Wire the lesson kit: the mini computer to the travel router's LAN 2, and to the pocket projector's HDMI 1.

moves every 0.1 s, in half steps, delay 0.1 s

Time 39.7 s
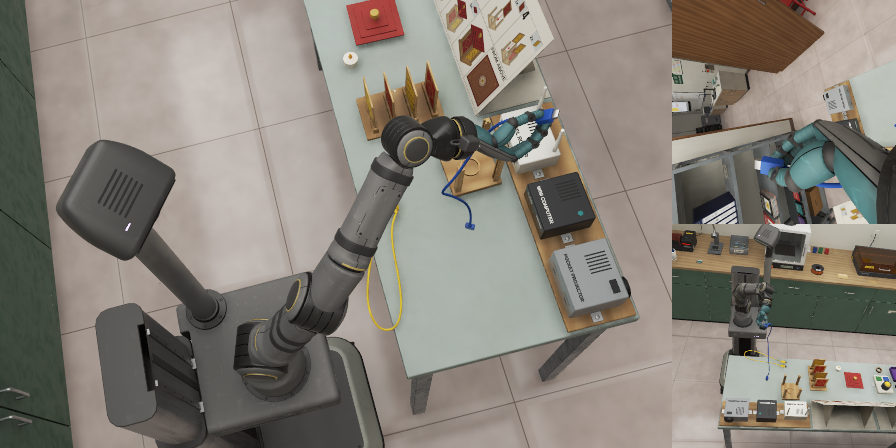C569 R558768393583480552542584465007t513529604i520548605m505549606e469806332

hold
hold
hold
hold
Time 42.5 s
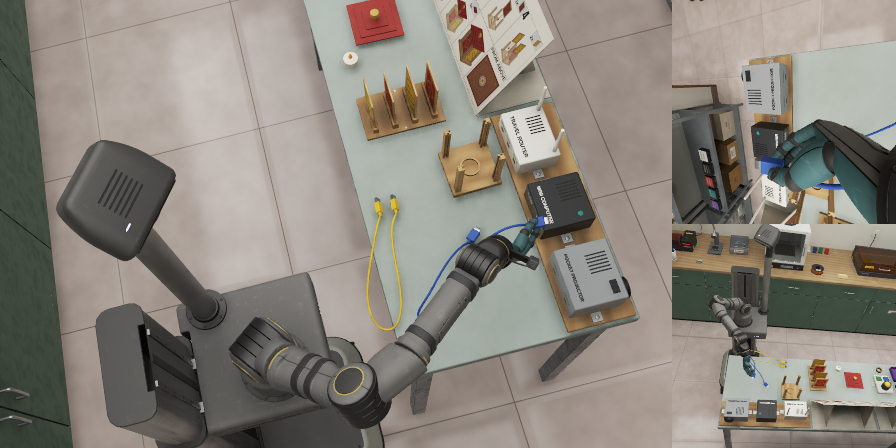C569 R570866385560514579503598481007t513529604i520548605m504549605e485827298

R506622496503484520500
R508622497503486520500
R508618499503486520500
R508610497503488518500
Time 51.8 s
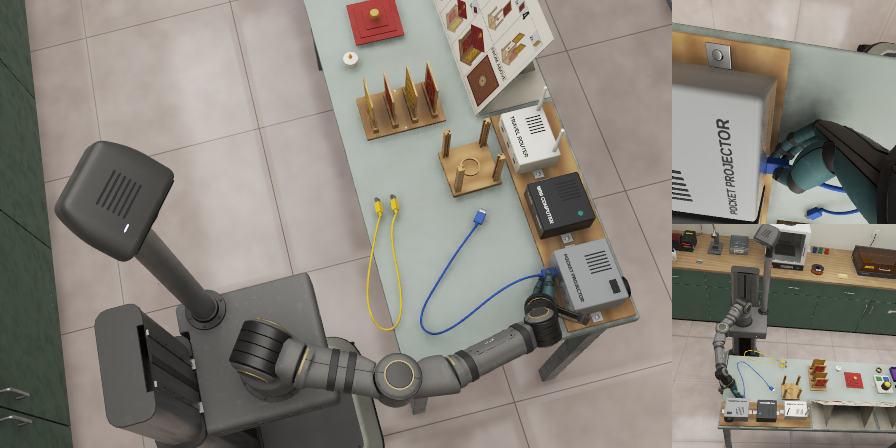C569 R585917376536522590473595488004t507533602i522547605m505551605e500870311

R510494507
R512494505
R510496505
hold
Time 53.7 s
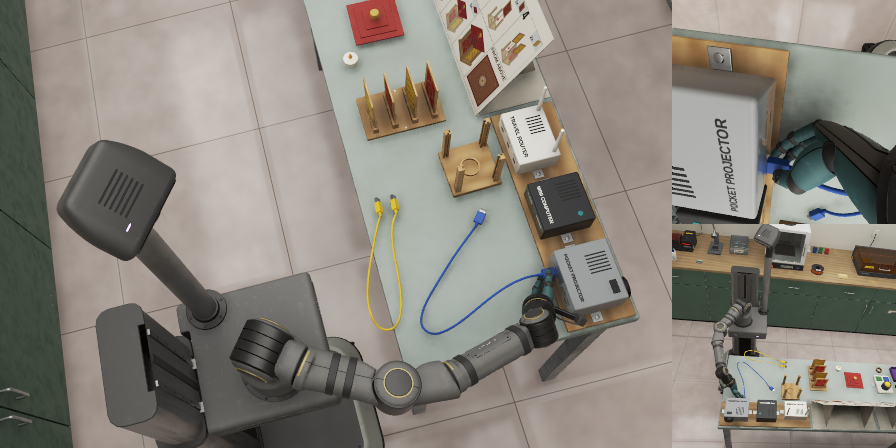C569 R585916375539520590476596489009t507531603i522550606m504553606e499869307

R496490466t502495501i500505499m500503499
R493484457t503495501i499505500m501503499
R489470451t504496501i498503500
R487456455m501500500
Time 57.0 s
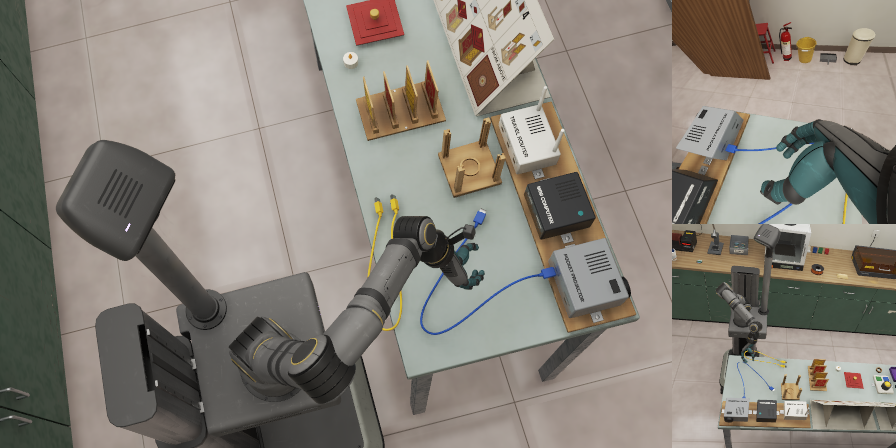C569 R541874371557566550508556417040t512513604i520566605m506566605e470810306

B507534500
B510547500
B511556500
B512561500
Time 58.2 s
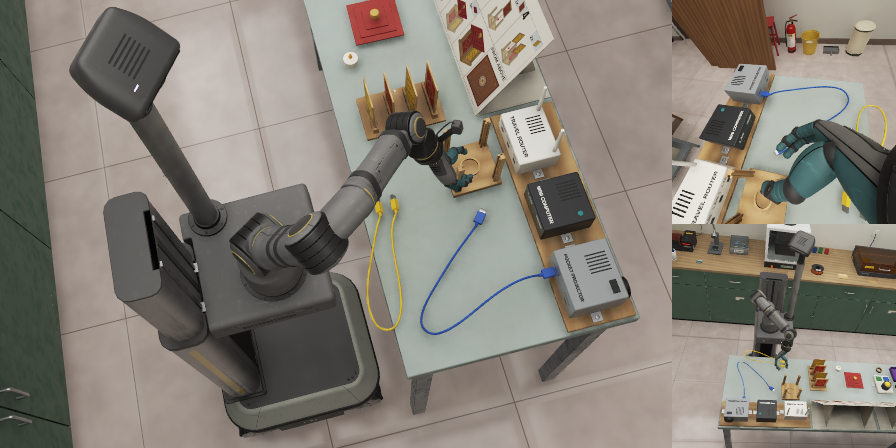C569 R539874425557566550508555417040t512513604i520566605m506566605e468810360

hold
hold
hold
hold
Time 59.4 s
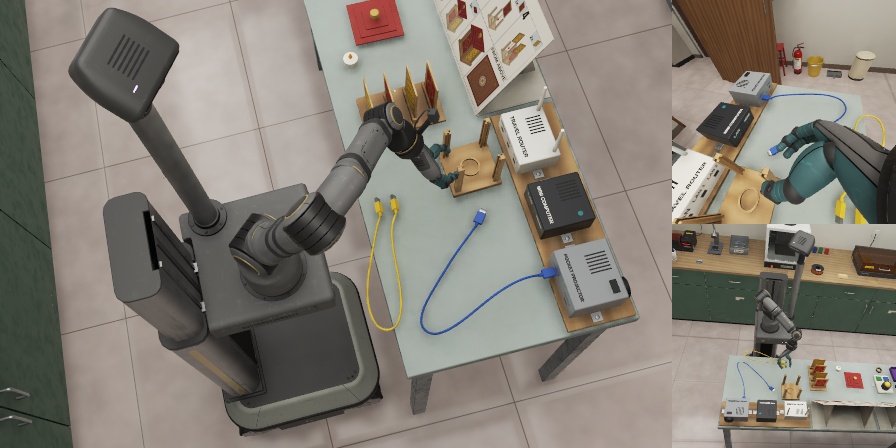C569 R530880429559570540519536409040t512513604i520566605m506566605e467807368

R473572510462494469500
R492576499468498470500
R505572492474500470500
R511556489482502477500
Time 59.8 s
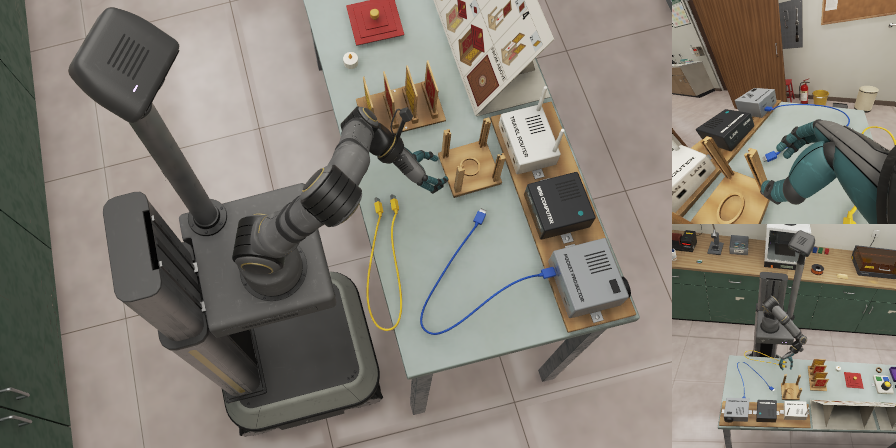C569 R526893430570566527527510404040t512513604i520566605m506566605e474811382

R509538491489502483500
R504520494495502492500
R502508496
Re506506496
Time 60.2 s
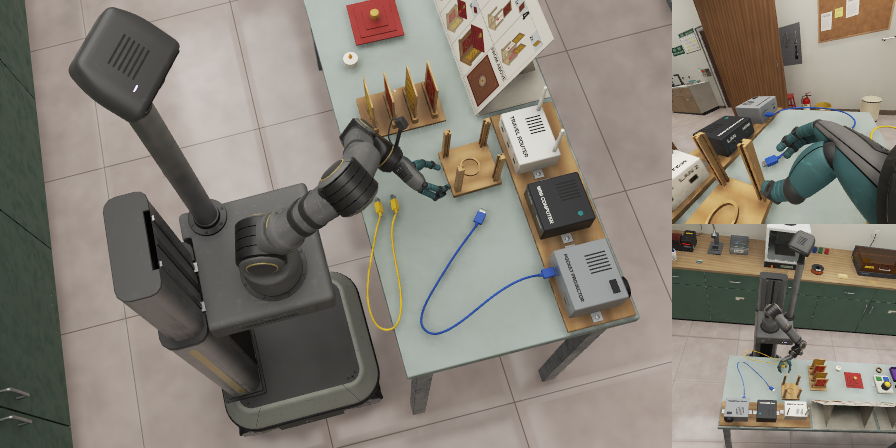C569 R528900429577560522527500404040t512513604i520566605m506566605e481818389

R502500498500500500500
hold
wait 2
R504502500500500498500t500505500i500495500m500495500
R508508501502500494500
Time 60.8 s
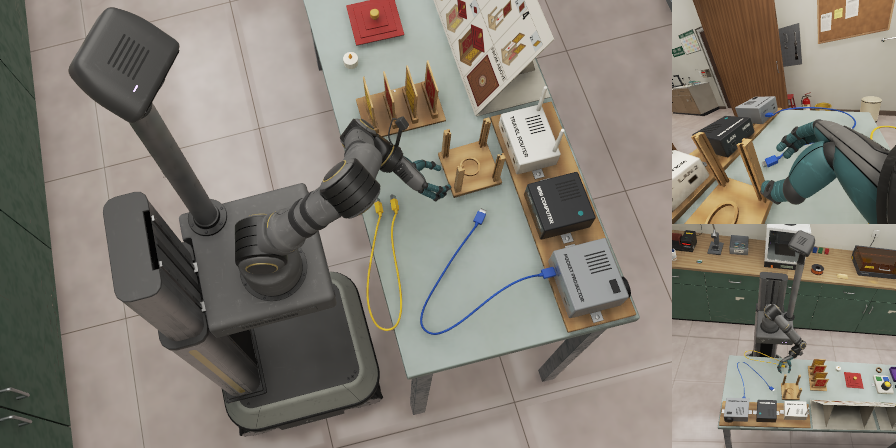C569 R528900429577560521527500404040t512513604i520566605m506566605e482819389

R516518503503500490500i500495500
R522526504505500486500t500504500i500497500m500496500
R528532506503500486500t500501500i499499500m500499500
R532532506503500486500t501510498i499495499m499495499
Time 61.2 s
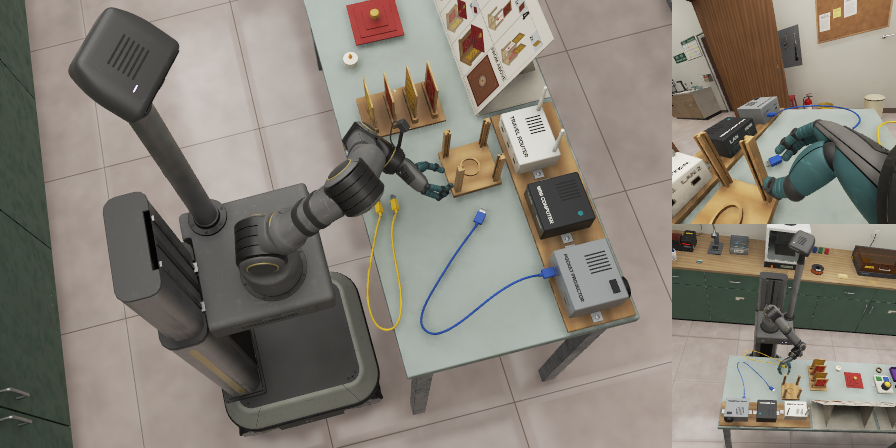C569 R530902429580556522527500404030t512518604i520560605m506561605e484822391

R531526508t500502500i500499500m500499500
R528520506502498494500t501508499i500496499m500496499
R522514504t500497502i500501501m500501501
R514508501t500497501
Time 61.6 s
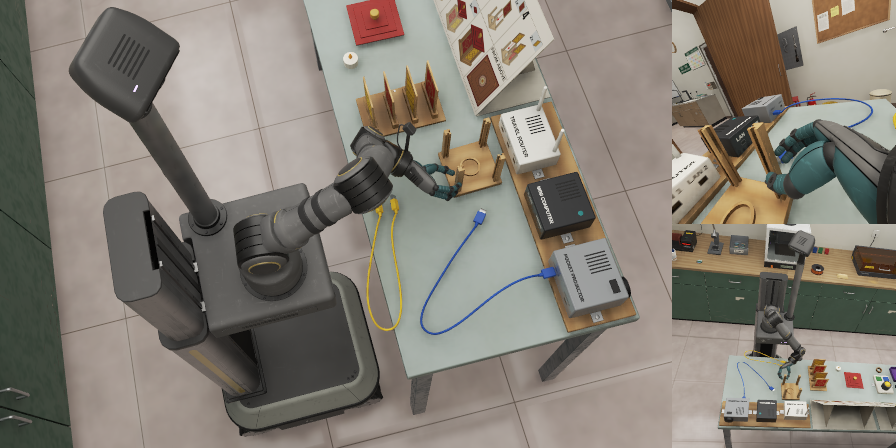C569 R536907431583550523527500404022t513523603i520557605m505557604e488828394

R508504501
Ri500501500
hold
hold
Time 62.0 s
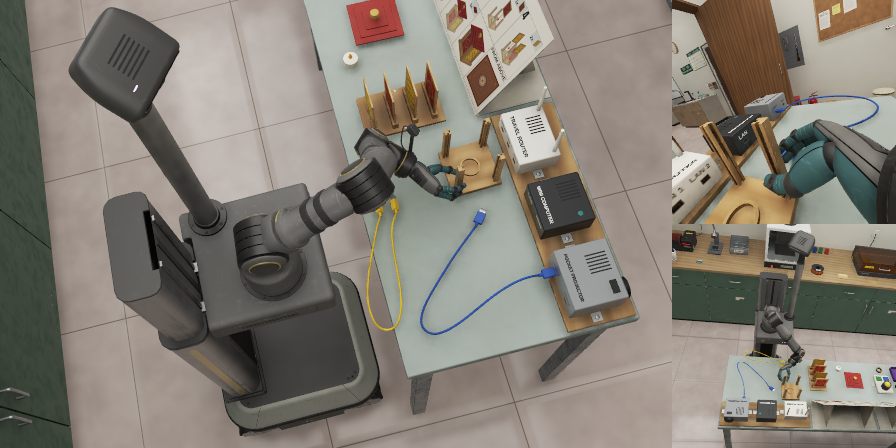C569 R538909431584549524527500404026t513520604i520559605m505558605e488829394

hold
R500498500t500503500i500497500m500497500
Rt500505500i500495500m500495500
Rt500505500i500494500m500495500
Rt500504500i500494500m500495500
Rt500504500i500494500m500495500
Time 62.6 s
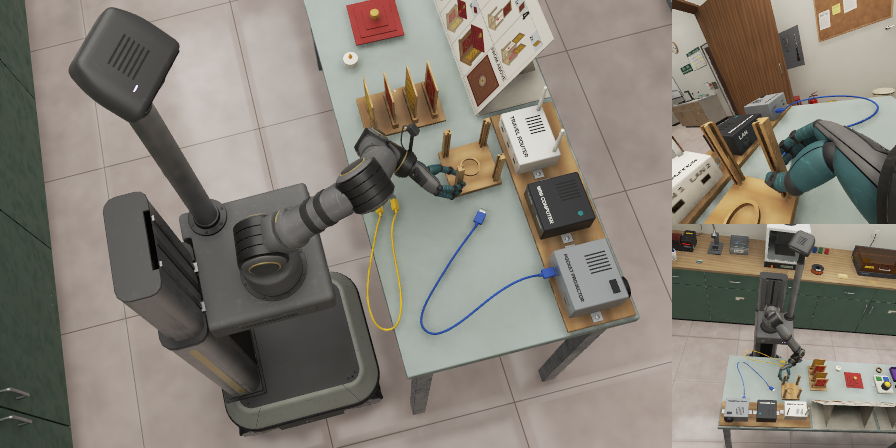C569 R538909432584549524527500404018t513524604i520554606m505554605e488829394

Rt500504500i500494500m500495500
Rt500504500m500494500
Rt500505499i499496499m500498499
Rt501515495i498492497m500494497
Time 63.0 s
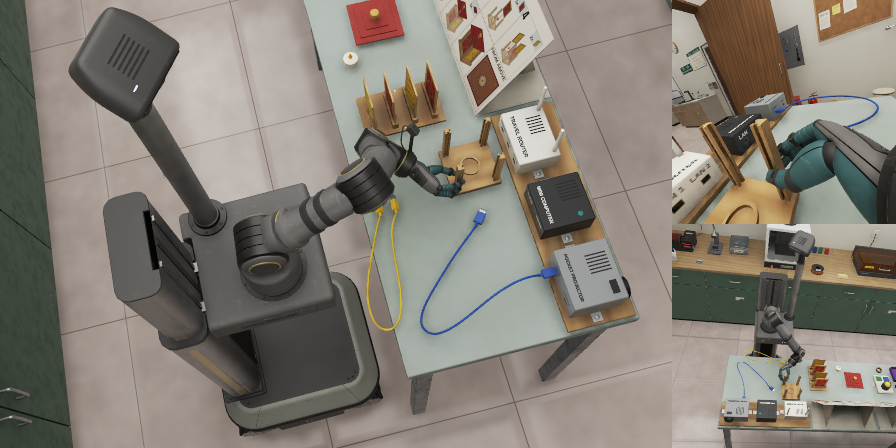C569 R538909432584549524527500404011t513526605i520550606m505550606e488829394

Rt503525490i498488495m499490494
Rt503527488i498487494m499489494
Rt503527488i497485494m499487494
hold
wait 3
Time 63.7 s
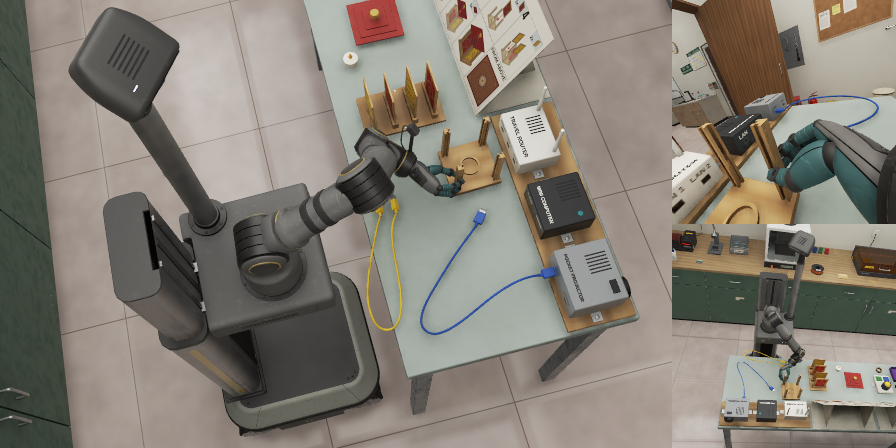C569 R538908432584549524527500404008t513528604i519548606m505548606e488829394

hold
R500498498
R500496498
R502492498
R502490498
R500490498
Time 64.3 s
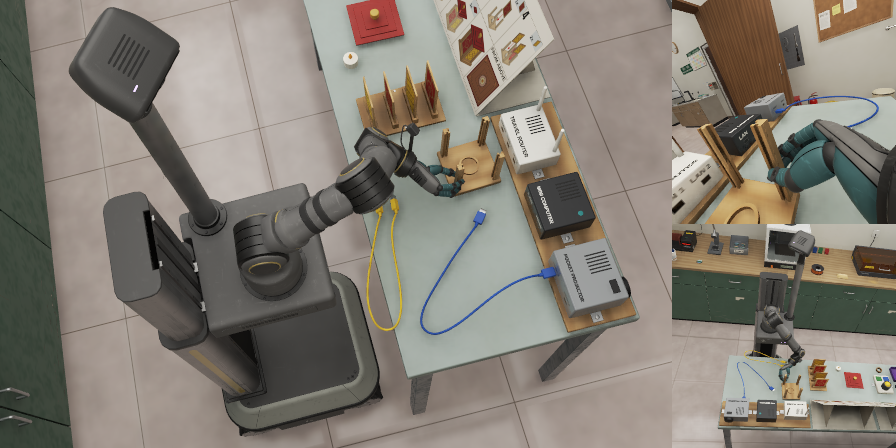C569 R538908432584550524527500404008t512528604i519548606m505548606e488828394

R500492498
R500494500
hold
hold
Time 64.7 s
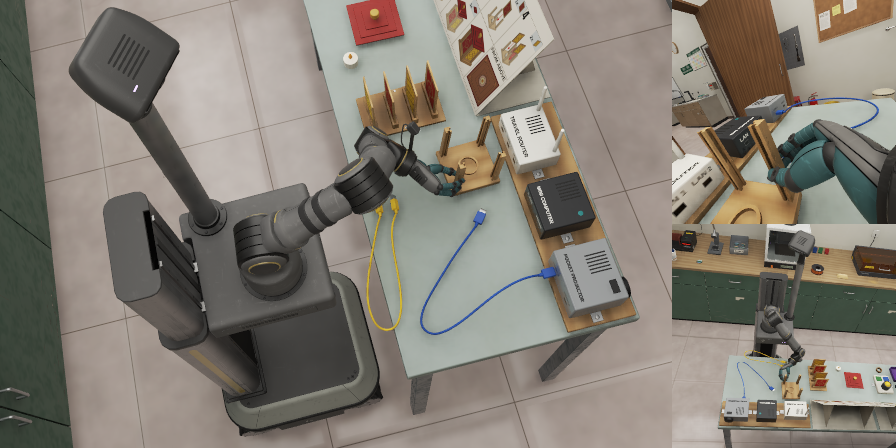C569 R538907431584550524527500404008t512528604i519548606m505549606e487827394

R500498498
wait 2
R492498501
R484498503
R467498508
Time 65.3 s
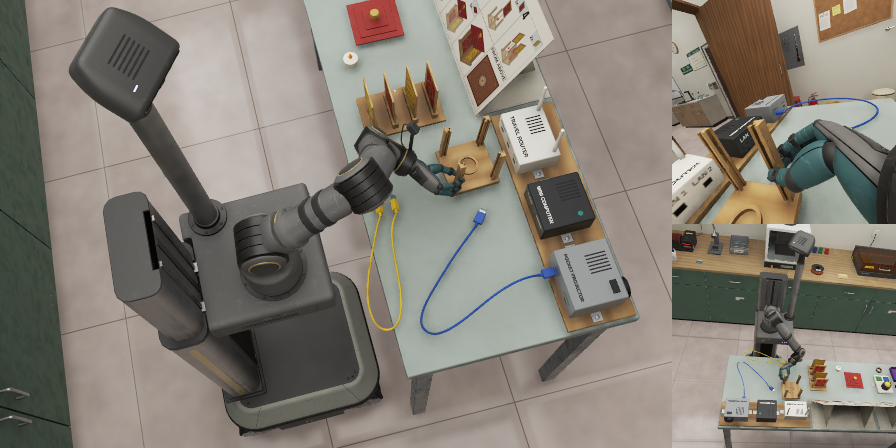C569 R538907432584550524527500404008t512528604i519548606m505549606e487827394

R453500509
R439500514
R431500515500498500500e497504516
R427500515
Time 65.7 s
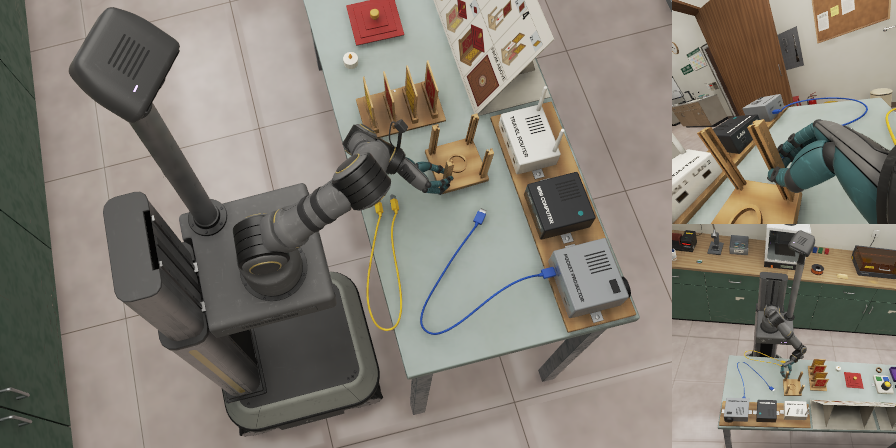C569 R531907433584549524528500404008t512528604i519548606m505549606e486827396

R427500513
R427498511
R425500509500498500500e477490538
R425500507e471484542
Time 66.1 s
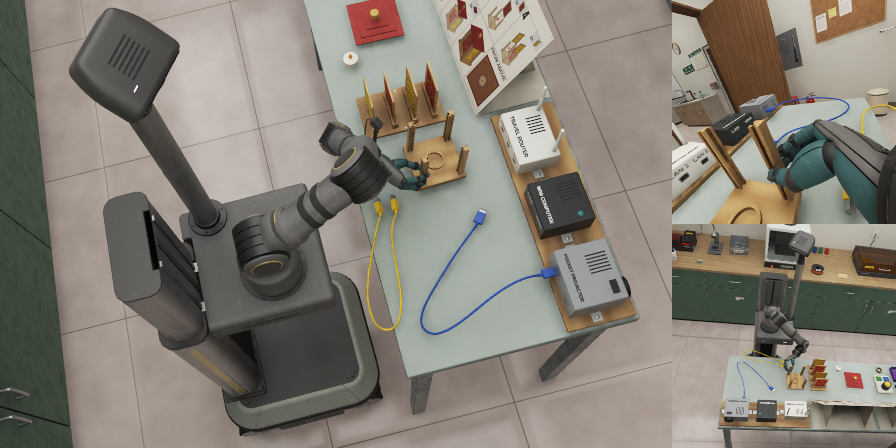C569 R516907436583549525528500404008t512528604i519548606m505549606e485828400

R428500503500498500500e465480544
R430498499e465482538
R432498495e459480537
R432498491e459482535
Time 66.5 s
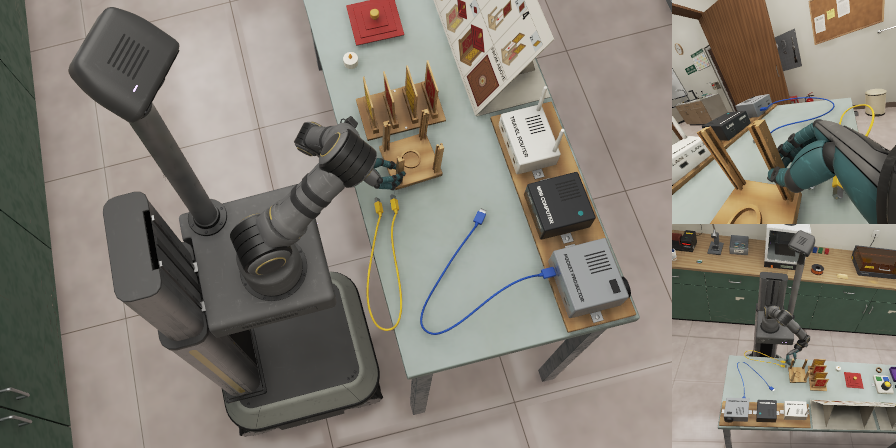C569 R503907437583549526530500405008t512528604i519548606m505549606e480825408

R432500491502498500500e457484535
R438502492e468492530
R448504492e478500527
R462506493e484504521
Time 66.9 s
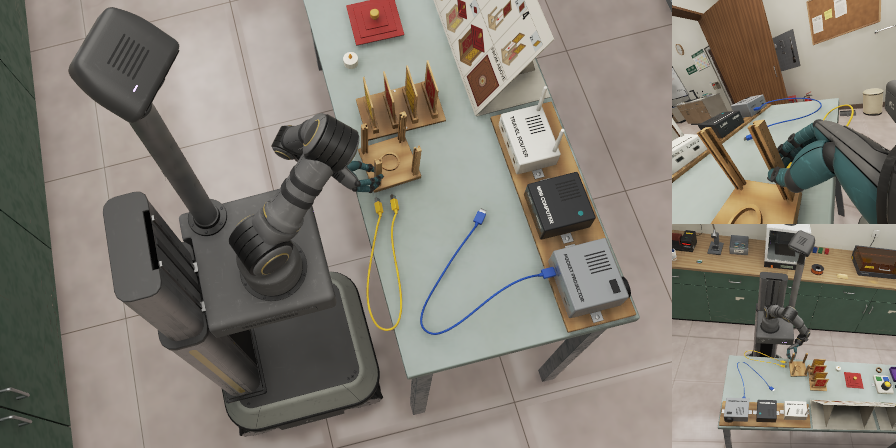C569 R490907435583549527531500405008t512528604i519548606m505549606e472822414

R476508494e487504519
R488508497e485500513
R496506498500500502500e487498509
Re490498505
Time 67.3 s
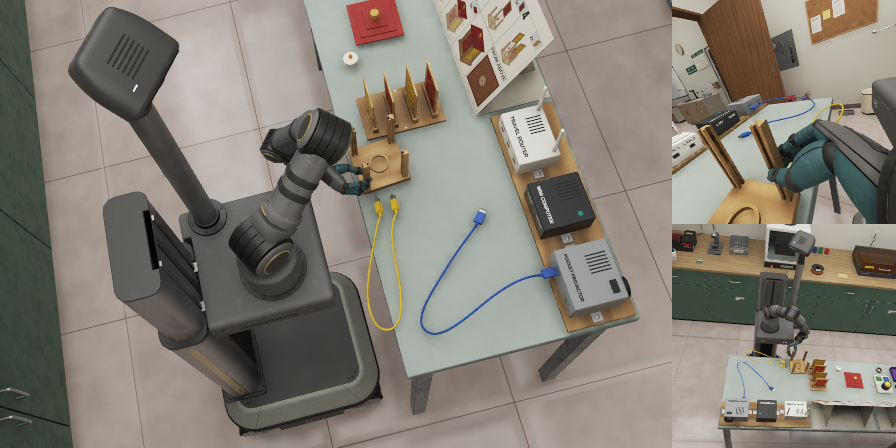C569 R485908435583549527531500405008t512528604i519548606m505549606e469823418

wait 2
R502502498t502520492i499489496m500490495
Rt501507498i500496499m500496499
Rt500499500i500501500m500501500
Rt500499500i499501500
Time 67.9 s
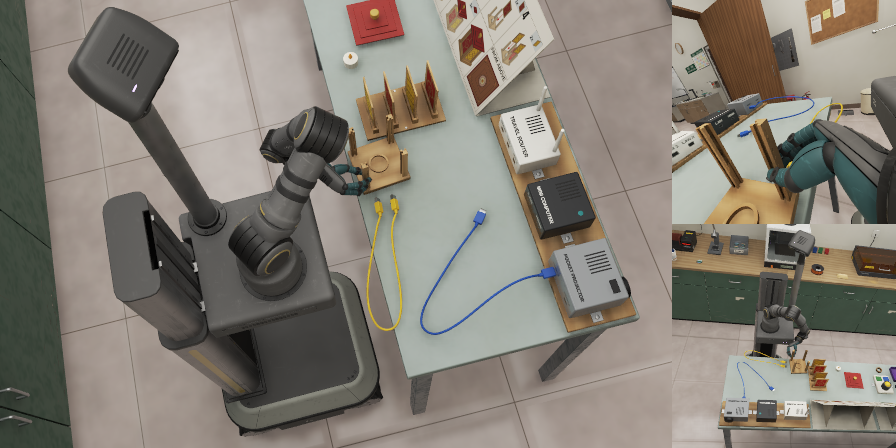C569 R485909435583550527531500405009t513527605i520549606m506549606e468822418

Rt499499500i499502500m499502500
Rt500498500i499502500m499502500
Rt500495499i499507499m500506499
Rt500492499i500509499m500509499
Rt500495500i501507500m501507500
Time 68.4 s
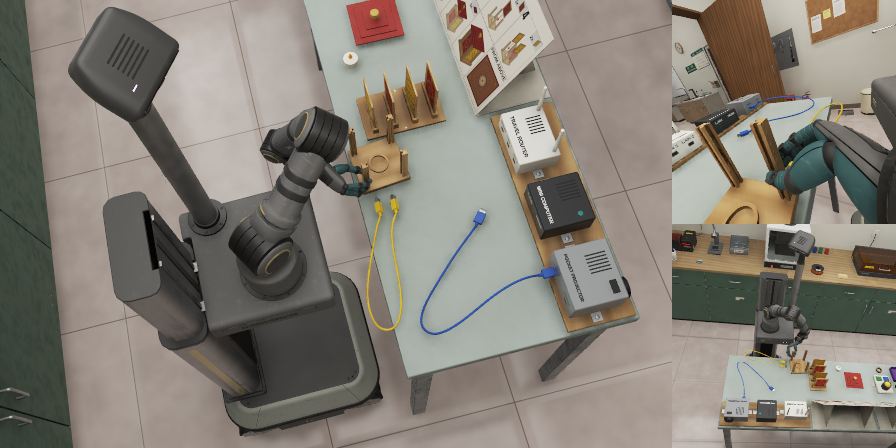C569 R485909435583550527531500405016t513524605i519552606m505552606e468823418

Ri501504500
Ri501501500
Rt500501500
R500498498
R494492498
R488482495
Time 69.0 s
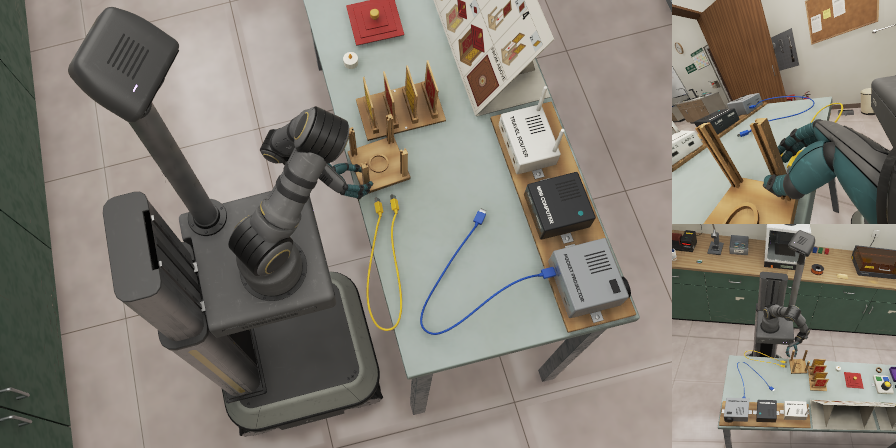C569 R485909435583550527531500405028t513519604i520559605m506559606e468823418

R479468490
R475452484
R478432476
R488418471
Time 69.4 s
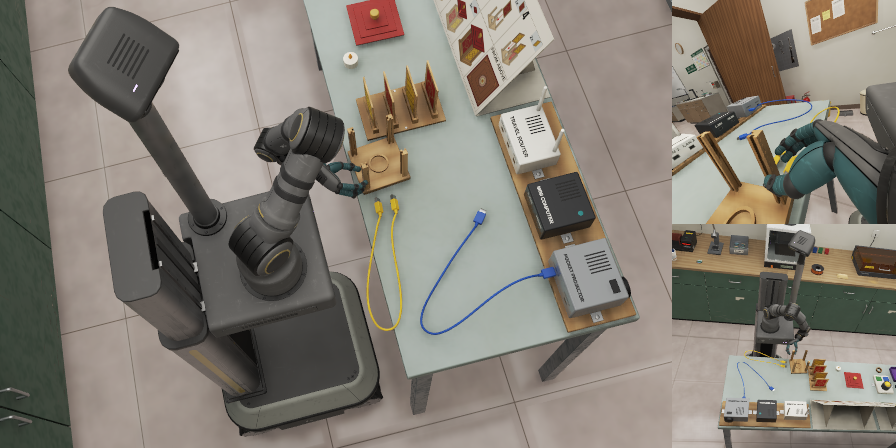C569 R481904433582550527531501405027t513519604i520559605m506559606e466818416

R496424472
R502440478
R503466488
R502484494
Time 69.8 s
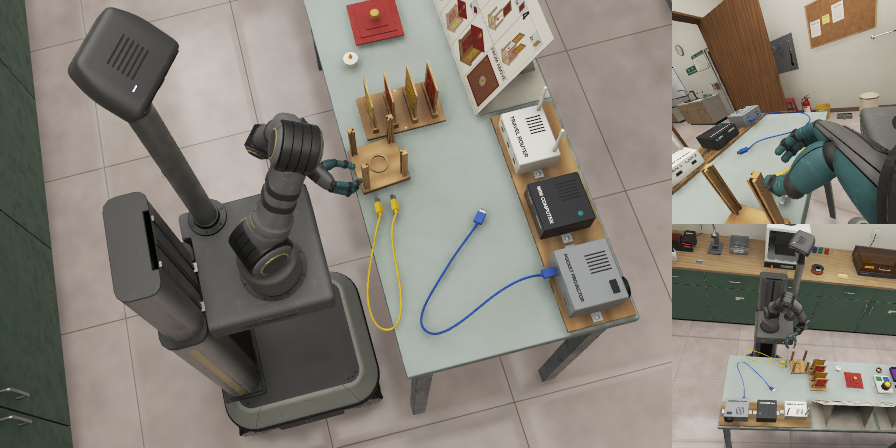C569 R479892429582550527531501405027t513519604i520559605m506559606e457806403

hold
hold
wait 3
R504500498
hold
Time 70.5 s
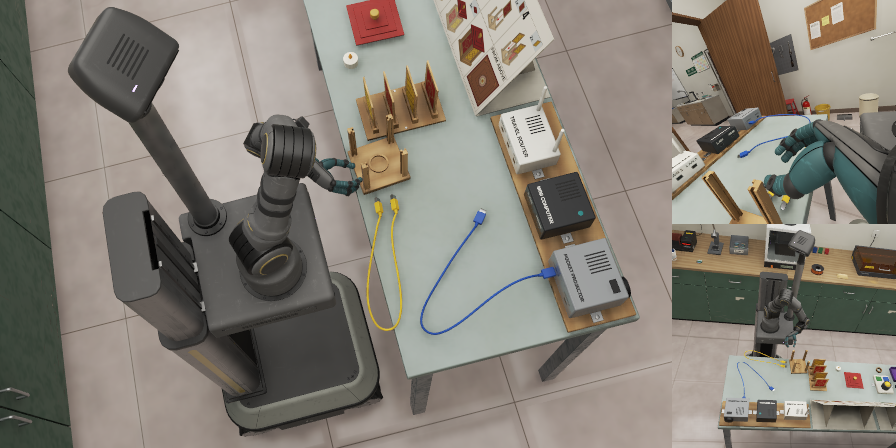C569 R480889428583550527531500405027t513519604i520559605m506559606e456805401

hold
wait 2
Rt500497501i500504501m500497498
Rt500488502i498514502m499485488
Rt500478500i495523500m499480474
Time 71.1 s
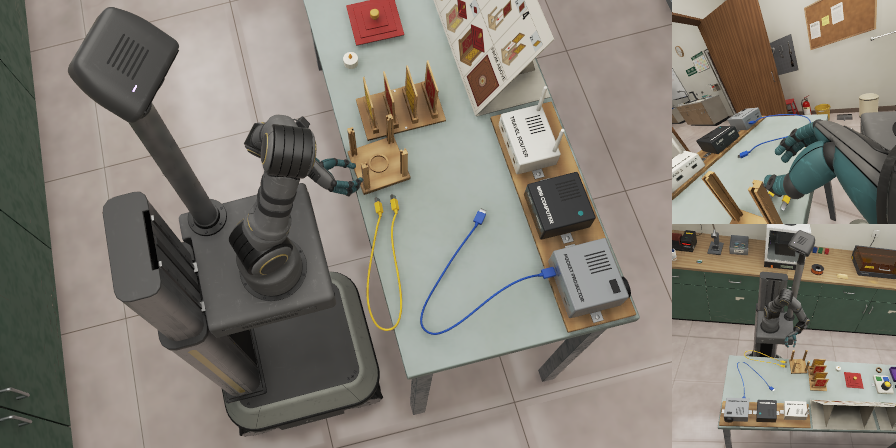C569 R480889428583550527531500405028t513519605i520560606m506559605e456805401

Rt500475498i494524497m500482463
Rt500481497m501491473
Ri497508498
Rm500499495
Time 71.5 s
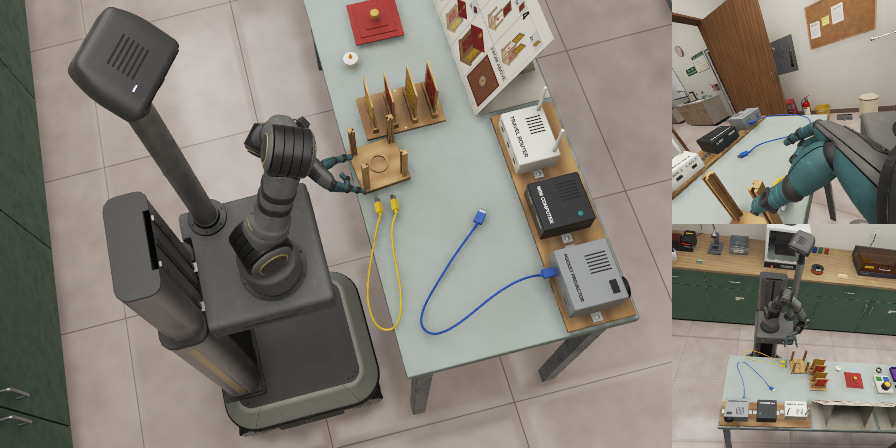C569 R480889428583550527531500405055t512494604i514586605m505536569e456805401

Rm500501496
hold
R502498498t500507501i500497501
R508490495500506498500t500513501i500492501
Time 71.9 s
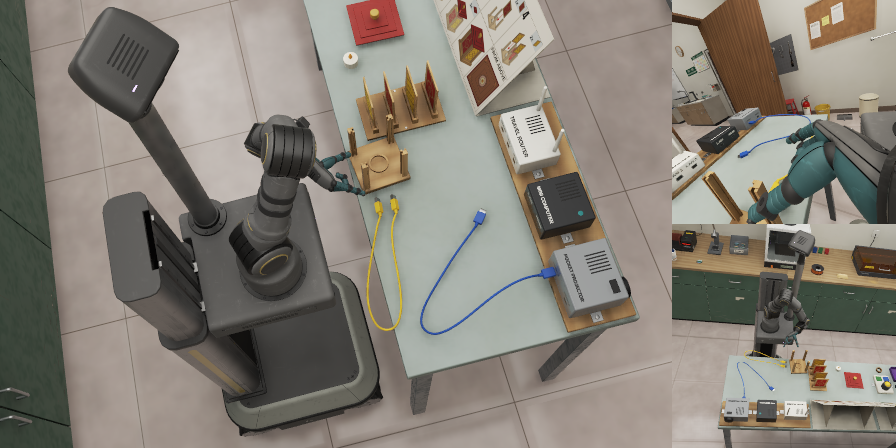C569 R480889428583550527531500405060t512490603i513589604m505537563e456805401

R519478489502516498500t500516501i500489501
R536458478504530496500t500513500i500486500
R550440471506542494500t500513500i500487500
R561424464509552493500t500514500i500487500
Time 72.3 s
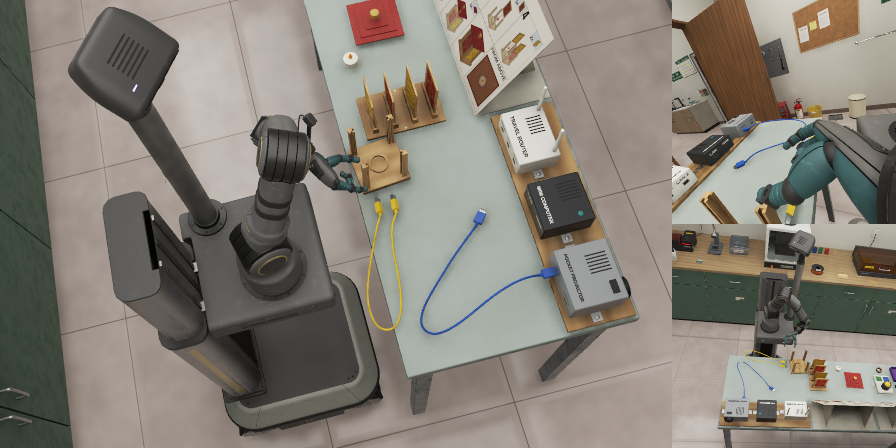C569 R483885427585549520522501403039t512505604i513577605m505537563e454803398

R569416461509560493500t500507500i500487500
R575412459509562493500t500503500i500495500
R577414457509562493500t500502500i500495500
R579432459509548493500i500497500
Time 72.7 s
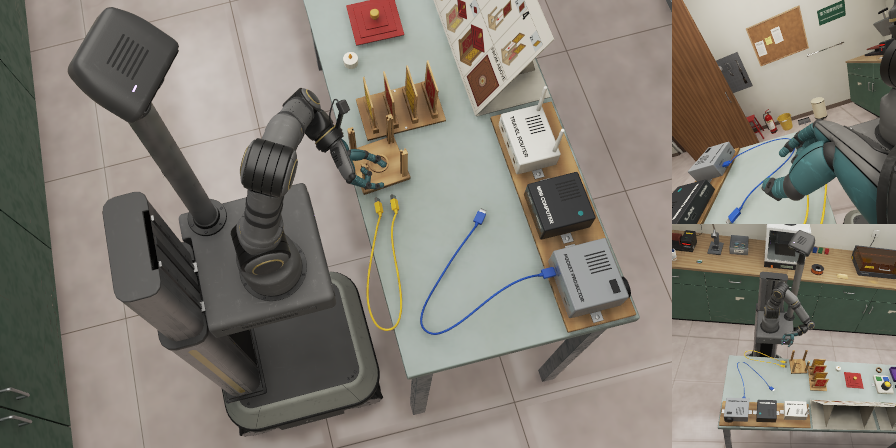C569 R495871419589545491487506401021t512516604i513562605m505537563e448800391

R581458462508532497500t500501500i500499500
R584502468508502503500t501507499i501493499m500500499
R588538474507478509500t500502500i500499500m500499500
R590570478509456513500t500507499i500494499m500500499
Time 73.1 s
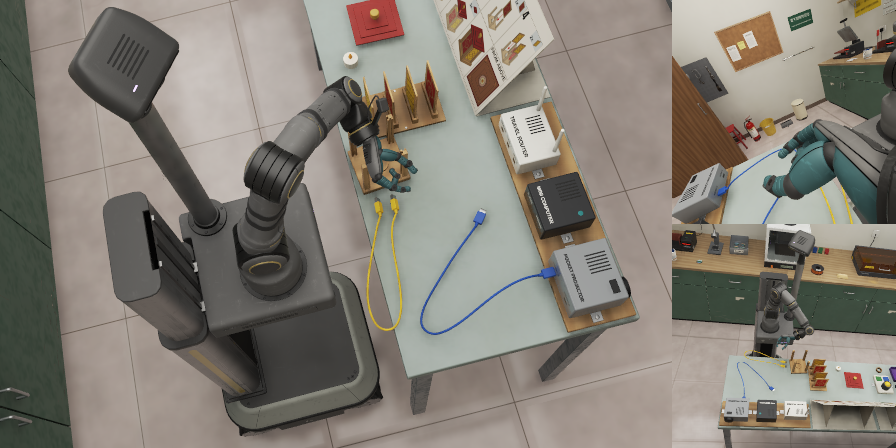C569 R511863412586545476467512406014t513520604i513558605m505537562e450800389

R592586480509444515500t500499500i499502500m500500501
R594596481509436517500
R593600483509434517500e530508474
R589598484507434517500e544514469
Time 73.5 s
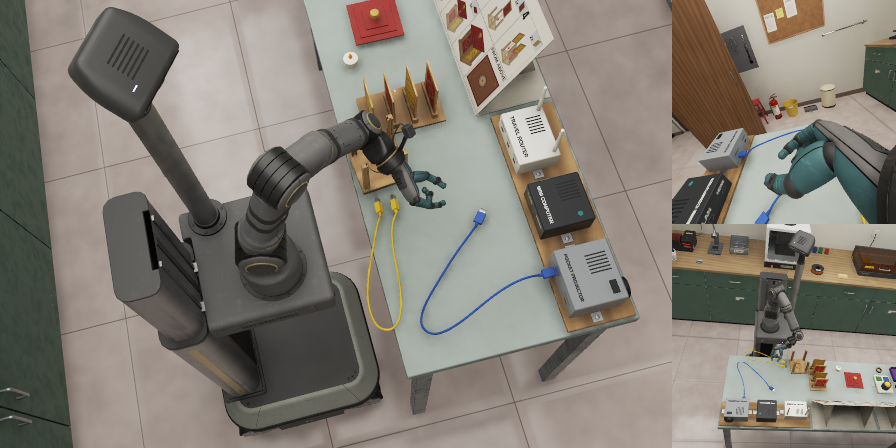C569 R528878409584553506498515401014t513521604i513558605m505536563e452800386

R581594484505434516500e553518464
R567584483499432512500
R554572480495434508500
R536560478490434503500
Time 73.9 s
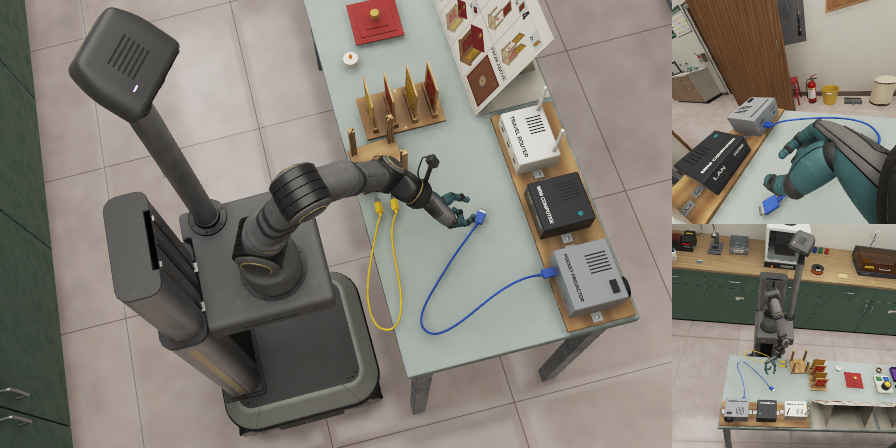C569 R543895407571560539535518408015t513520604i513559605m505537563e461803380

R523548480486434499500
R518542479484434495500
R513540481484436495500
R513538481484440495500
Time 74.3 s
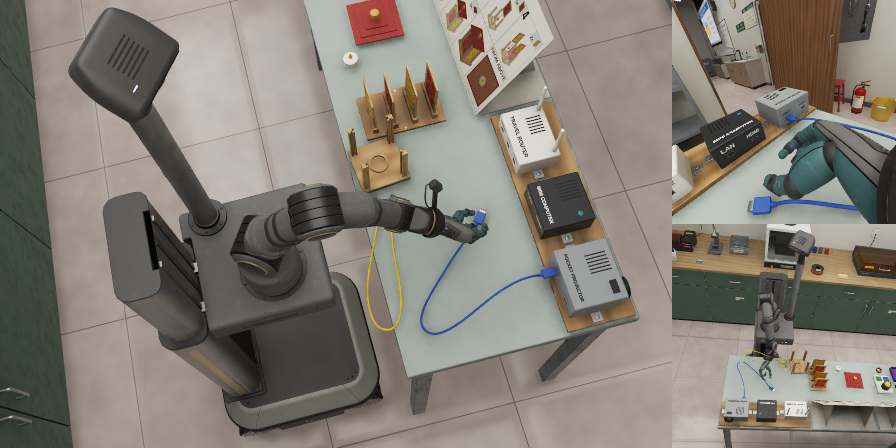C569 R547903403552563558569509428015t513520604i513559605m505537563e468807373

R511532485486446495500
R509524489490458495500
R507516492492470497500
R504508496
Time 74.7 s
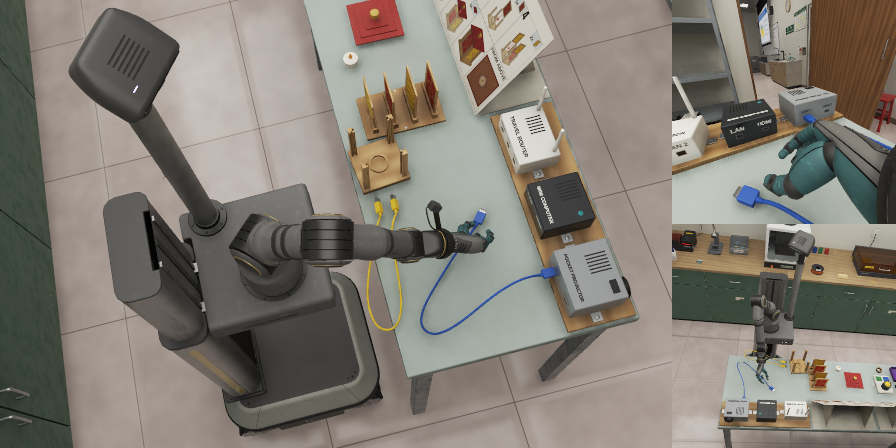C569 R549909401534567566588502452015t513520604i513559605m505537563e472812362

R502504498
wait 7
R500500500
hold
hold
R499504508
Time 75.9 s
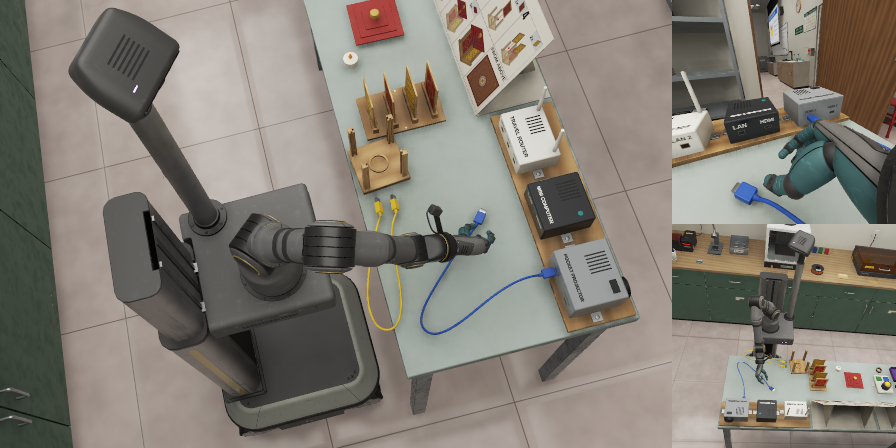C569 R549910401532568566590501456015t513520604i513559605m505537563e473814359

R501512516
R504522532500500498500
R505532542498502498500
R505536546
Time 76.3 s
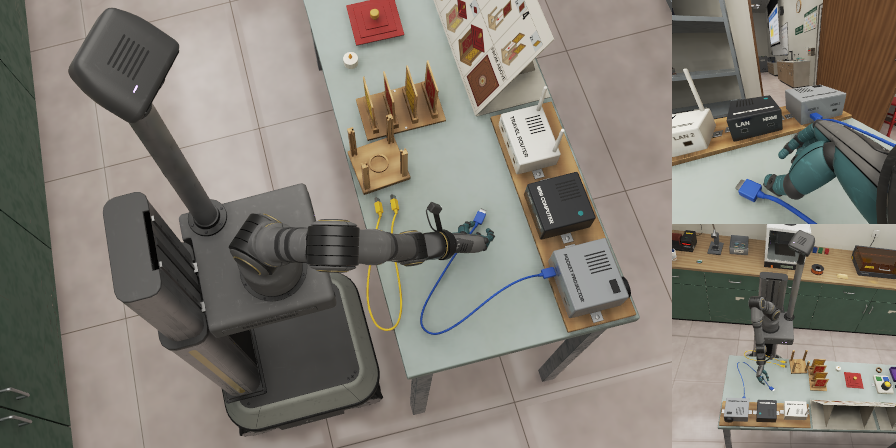C569 R549912403532568566590501456015t513520604i513559605m505537563e475815360

R503538542
R502536528
R501532516
R502528506
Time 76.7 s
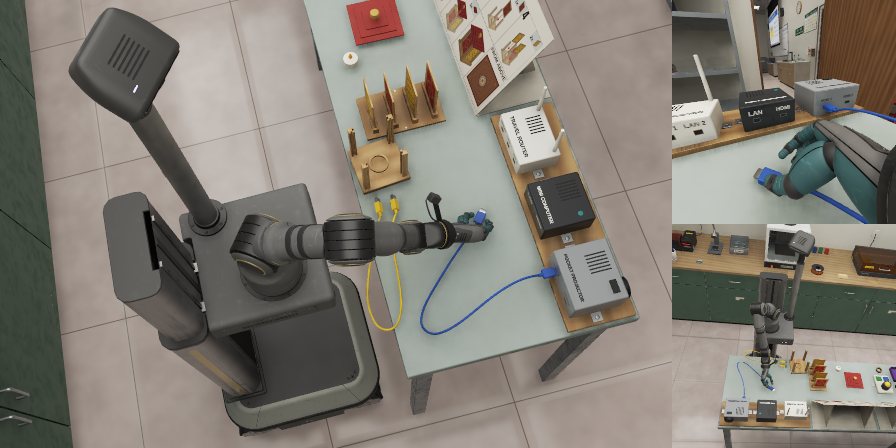C569 R550918411533568565589500455015t513520604i513559605m505537563e482820365

R502524504
R502518502
R500512500
R500506500
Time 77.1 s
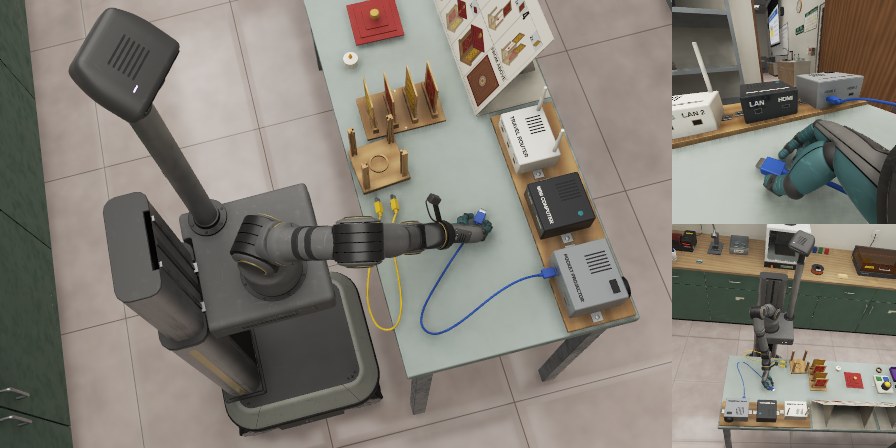C569 R550923412533568565589500455015t513520604i513559605m505537563e485824365

hold
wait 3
Rt499504500i500497500
hold
Ri500497500
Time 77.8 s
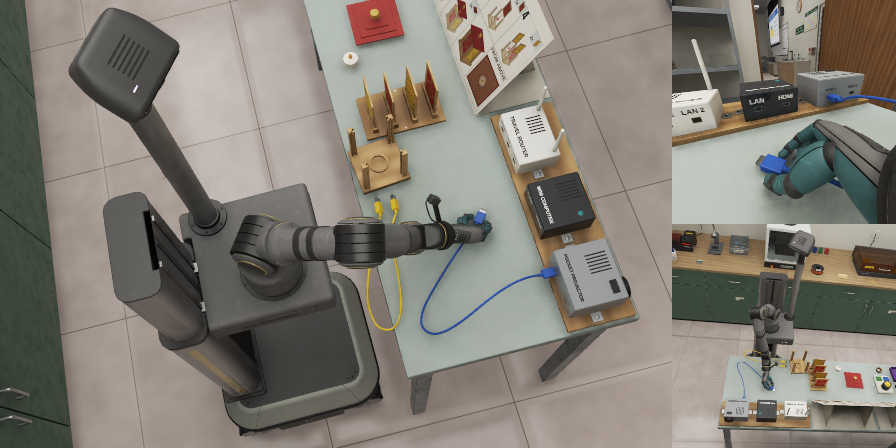C569 R550924412533568565589500455013t513521604i513558605m505537563e486825365

Rt500504500i500497500
Ri500497500
Rt500503500i500496500
Rt500503499m500500499
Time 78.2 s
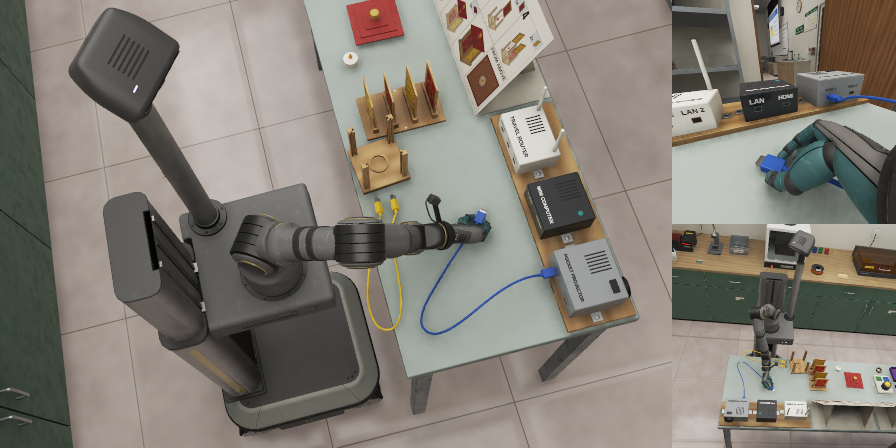C569 R550924412533568565589500455009t513524604i513556605m505537563e486825365

Rt500508498i501492498m500500497
Rt501513496i502488496
Rt501510497i502490497m500500497
Rt500507498i501494498m500500497
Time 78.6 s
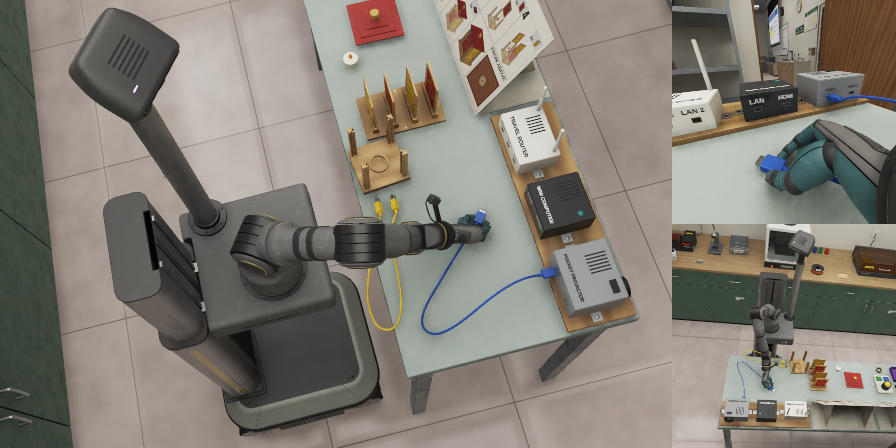C569 R550924412533568565589500455007t513525604i513554605m505537560e486825365

hold
Rm500500497
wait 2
Rm500500498
R500498498
R500492498
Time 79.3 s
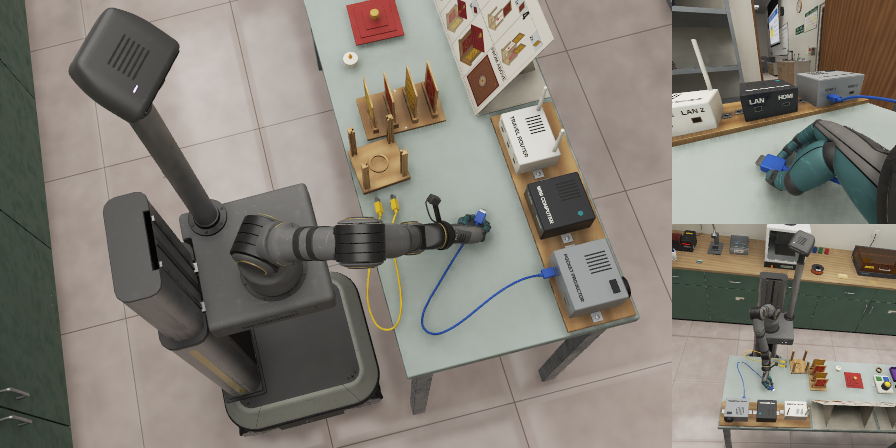C569 R550924412533568565589500455008t513525604i513555605m505537556e486825365

R500482498m500501499
R500472500
R500464500
R500460500
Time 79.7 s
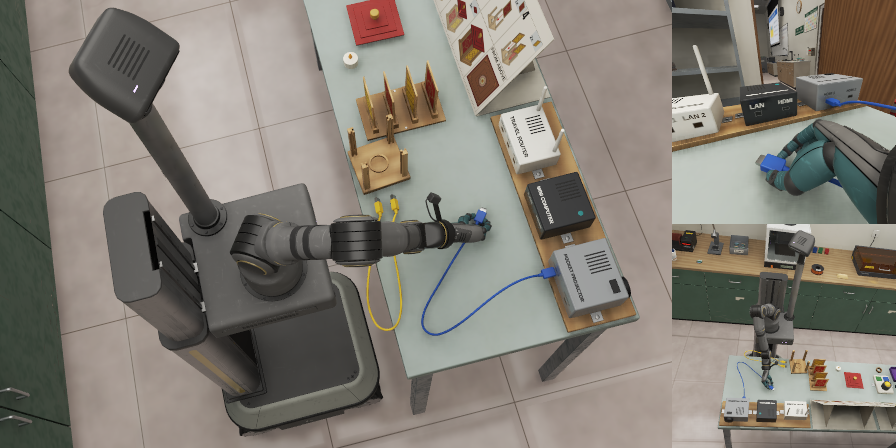C569 R550921412533568565589500455008t513525604i513555605m506538554e484823365

R502464500
R502472500
R500484500
R500492500
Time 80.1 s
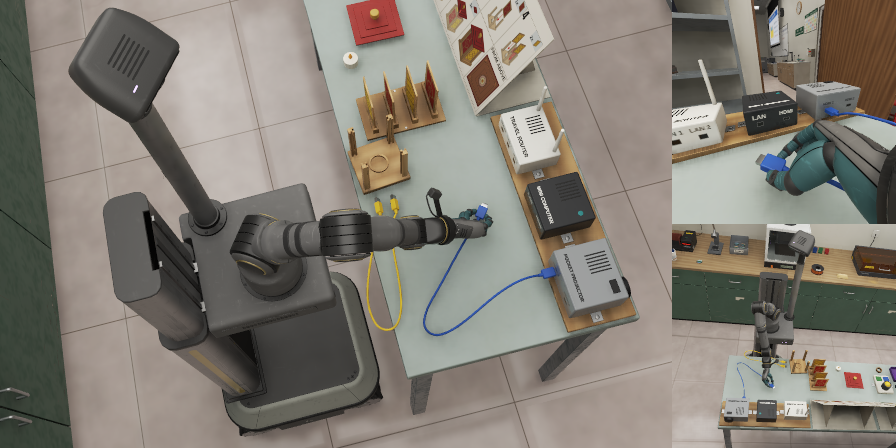C569 R550915412533568565589500455008t513525604i513555605m506538554e480818366

hold
hold
R504498496498508498500
R506496494496516496500
R511494489495530492500
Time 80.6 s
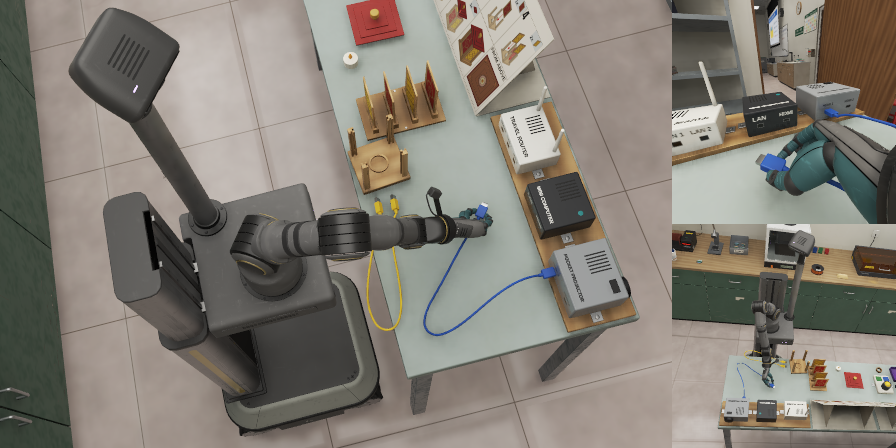C569 R550914412534568565589500454008t513525604i513555605m506538554e480817366

R513492485493542489500
R517492481491554487500i501492498m500500499
R520492479489560487500t501509498i502490498e521516550
R526494478490562493500t501511497i502489497e523522544
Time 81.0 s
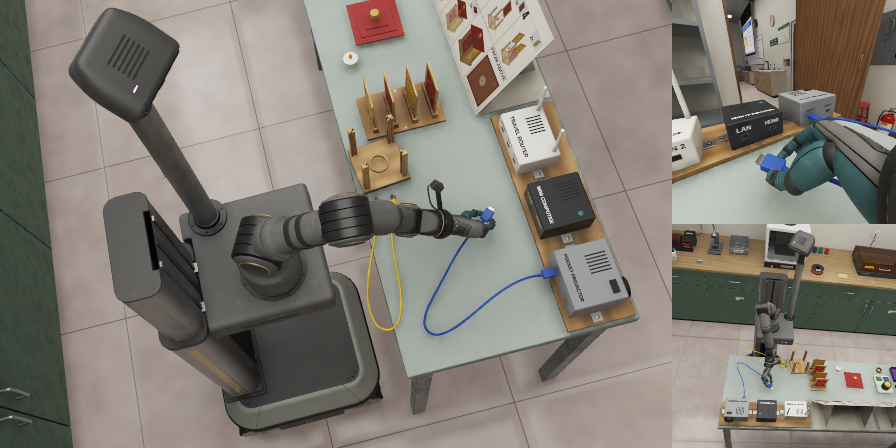C569 R552913410549568555579494438008t513525604i513555605m506538554e481817374

R534498478494562500500t501512496i502487496e524526536
R543504481499558512500t501514496i501486496e524528528
R551510484504552522500t502515495i502485495e525532516
R553510486510542527500t502513496i502487496
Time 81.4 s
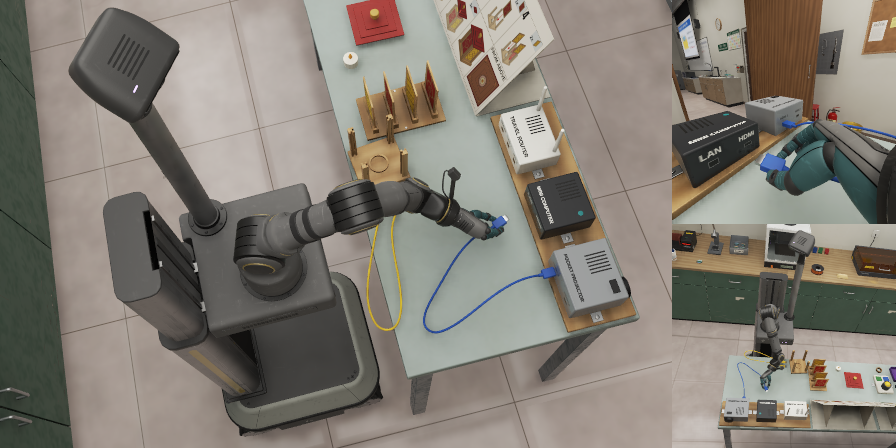C569 R559912405568569526546488412008t513526604i513554605m506538553e485821381

R549510491510532525500t501508498i501492497
R536506495509520517500t501507499i501492498
R522504498503512508500
R510500499502504502500t501507498i501493498
